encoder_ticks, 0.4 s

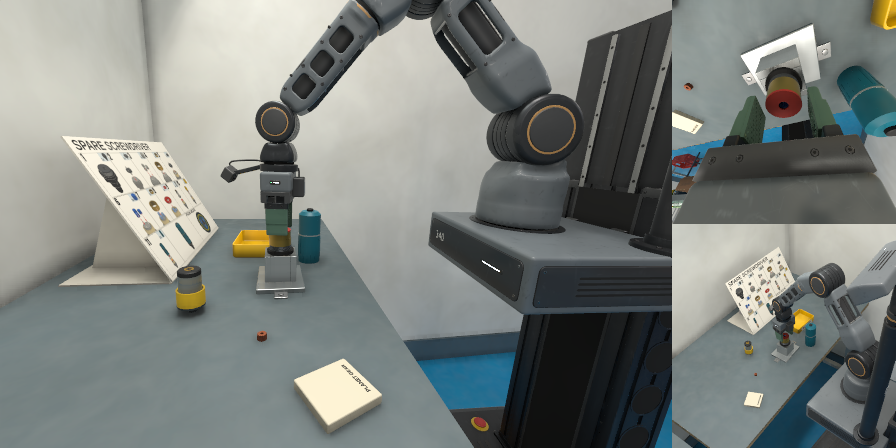R joints 8 35 105 0 40 -3, 505 -65 117, -1 0 -100, -9 -100 0, 54. Torso joints 504. Base. Camera 469 522 259, -12 -97 -23, -99 12 4
2141,2450,3248,2045,2502,2016,54,504,0,0,2048

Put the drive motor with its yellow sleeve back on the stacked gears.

2079,2481,3125,2046,2594,2078,60,504,0,0,2048
